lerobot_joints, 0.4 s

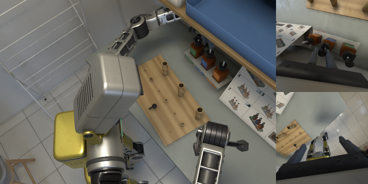R joints 128 38 -99 104 -58 97 -114, 380 -138 1209, 0 0 -100, 0 -100 0, 110. L joints 82 57 -70 57 101 -89 -156, 547 412 1049, 16 -37 -91, -37 84 -40, 24. Torso joints 468. Base. Camera 242 -325 2049, -6 48 -88, 98 -12 -13
{"right_j1.pos": 128.2, "right_j2.pos": 38.0, "right_j3.pos": -99.4, "right_j4.pos": 104.0, "right_j5.pos": -57.6, "right_j6.pos": 97.0, "right_j7.pos": -114.5, "right_grip.pos": 100, "left_j1.pos": 82.0, "left_j2.pos": 56.7, "left_j3.pos": -70.4, "left_j4.pos": 56.7, "left_j5.pos": 101.1, "left_j6.pos": -88.8, "left_j7.pos": -156.2, "left_grip.pos": 21, "t1.pos": 467.8, "forward.pos": 0.0, "left.pos": 0.0, "turn_left.pos": 0.0}

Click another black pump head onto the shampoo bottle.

{"right_j1.pos": 128.2, "right_j2.pos": 38.0, "right_j3.pos": -99.4, "right_j4.pos": 103.9, "right_j5.pos": -57.6, "right_j6.pos": 97.0, "right_j7.pos": -114.5, "right_grip.pos": 100, "left_j1.pos": 82.1, "left_j2.pos": 56.0, "left_j3.pos": -70.4, "left_j4.pos": 54.8, "left_j5.pos": 100.7, "left_j6.pos": -88.8, "left_j7.pos": -157.1, "left_grip.pos": 0, "t1.pos": 467.7, "forward.pos": 0.0, "left.pos": 0.0, "turn_left.pos": 0.0}
